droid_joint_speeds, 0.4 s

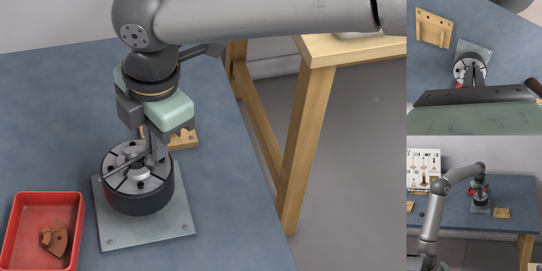R joints 15 34 -15 79 10 69 -55, 572 -247 139, 1 1 -100, -40 92 1, 4. Torso joints 468. Camera 638 256 768, -16 -62 -77, -97 24 1

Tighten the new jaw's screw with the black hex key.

[-0.30, 0.07, -0.50, 0.01, 0.31, 0.02, 1.91, 1.00, 0.003]
